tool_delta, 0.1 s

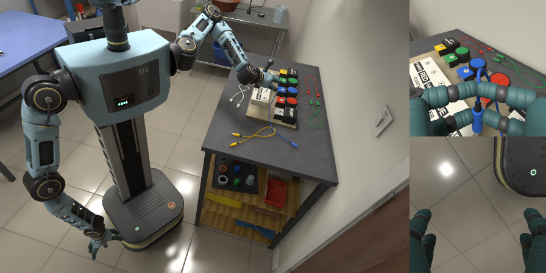R -357 1163 376, 0 100 0, 76 0 65, 112, tips 19 -66 131, 19 66 131, -19 66 131, -19 -66 131. L 396 582 972, 76 39 51, 56 0 -83, 0, tips 19 5 107, 19 -6 107, -19 -11 108, -19 11 108. Base. Camera 1612, 7 72 69, 100 -9 0

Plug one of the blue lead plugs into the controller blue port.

R500500500t500500500i500500500m500500500r500500500 L512457549500530500501t500490492i500515486m500518485r500482485 B500500500
